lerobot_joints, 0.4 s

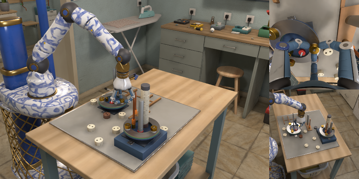R joints -33 31 -16 100 14 54 50, 486 172 890, -7 3 -100, 77 -64 -7, 27, tips 0 -22 132, 19 11 132, -19 11 132. Torso joints 486. Base. Camera 1227 -717 1538, -53 72 -45, 80 60 1
{"j1.pos": -32.7, "j2.pos": 31.0, "j3.pos": -16.2, "j4.pos": 99.6, "j5.pos": 13.9, "j6.pos": 54.4, "j7.pos": 49.6, "grip.pos": 19, "thumb_x.pos": 0.0, "thumb_y.pos": -21.7, "thumb_z.pos": 132.4, "index_x.pos": 18.9, "index_y.pos": 10.7, "index_z.pos": 132.5, "middle_x.pos": -18.9, "middle_y.pos": 10.6, "middle_z.pos": 132.5, "t1.pos": 486.0, "forward.pos": 0.0, "left.pos": 0.0, "turn_left.pos": 0.0}

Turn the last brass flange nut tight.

{"j1.pos": -32.7, "j2.pos": 31.0, "j3.pos": -16.2, "j4.pos": 99.6, "j5.pos": 13.9, "j6.pos": 54.4, "j7.pos": 49.8, "grip.pos": 5, "thumb_x.pos": 0.0, "thumb_y.pos": -13.3, "thumb_z.pos": 128.8, "index_x.pos": 8.4, "index_y.pos": 4.7, "index_z.pos": 126.5, "middle_x.pos": -8.4, "middle_y.pos": 4.6, "middle_z.pos": 126.5, "t1.pos": 486.0, "forward.pos": 0.0, "left.pos": 0.1, "turn_left.pos": 0.0}
